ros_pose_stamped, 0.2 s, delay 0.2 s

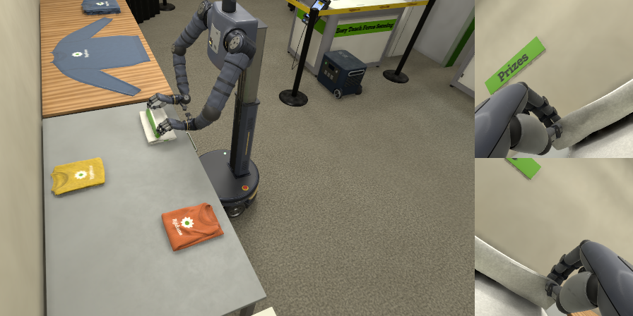R 464 -144 860, 85 -1 -53, 53 -1 85, 0, tips 16 46 121, 18 61 126, 4 59 127, -12 51 122, -27 53 109. L 468 94 862, 85 -1 -53, -53 1 -85, 0, tips 16 -46 121, 19 -60 126, 3 -59 126, -12 -52 122, -28 -54 110. Base. Camera 718 1495 2026, -34 -63 -69, -91 40 8
right_pose: {position: {x: 0.4644, y: -0.1442, z: 0.8601}, orientation: {x: 0.622, y: 0.614, z: 0.341, w: 0.345}}
right_gripper: {position: 0.0000}
right_thumb: {thumb_x: 0.0163, thumb_y: 0.0458, thumb_z: 0.1208}
right_index: {index_x: 0.0178, index_y: 0.0607, index_z: 0.1261}
right_middle: {middle_x: 0.0043, middle_y: 0.0589, middle_z: 0.1266}
right_ring: {ring_x: -0.0124, ring_y: 0.0509, ring_z: 0.1217}
right_little: {little_x: -0.0275, little_y: 0.0535, little_z: 0.1091}
left_pose: {position: {x: 0.4682, y: 0.0943, z: 0.8619}, orientation: {x: -0.612, y: 0.623, z: -0.345, w: 0.343}}
left_gripper: {position: 0.0000}
left_thumb: {thumb_x: 0.0160, thumb_y: -0.0457, thumb_z: 0.1213}
left_index: {index_x: 0.0186, index_y: -0.0603, index_z: 0.1262}
left_middle: {middle_x: 0.0030, middle_y: -0.0593, middle_z: 0.1256}
left_ring: {ring_x: -0.0122, ring_y: -0.0518, ring_z: 0.1216}
left_little: {little_x: -0.0278, little_y: -0.0538, little_z: 0.1096}
base: {forward: 0.0000, left: 0.0000, turn_left: 0.000}

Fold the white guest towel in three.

right_pose: {position: {x: 0.4514, y: -0.1444, z: 0.8476}, orientation: {x: 0.610, y: 0.605, z: 0.360, w: 0.365}}
right_thumb: {thumb_x: 0.0193, thumb_y: 0.0680, thumb_z: 0.1090}
right_index: {index_x: 0.0196, index_y: 0.0384, index_z: 0.1171}
right_middle: {middle_x: 0.0049, middle_y: 0.0473, middle_z: 0.1211}
right_little: {little_x: -0.0271, little_y: 0.0542, little_z: 0.1091}
left_pose: {position: {x: 0.4547, y: 0.0947, z: 0.8486}, orientation: {x: -0.602, y: 0.613, z: -0.364, w: 0.360}}
left_thumb: {thumb_x: 0.0190, thumb_y: -0.0686, thumb_z: 0.1094}
left_index: {index_x: 0.0196, index_y: -0.0380, index_z: 0.1170}
left_middle: {middle_x: 0.0047, middle_y: -0.0496, middle_z: 0.1211}
left_little: {little_x: -0.0277, little_y: -0.0538, little_z: 0.1096}
base: {forward: 0.0000, left: 0.0000, turn_left: 0.001}
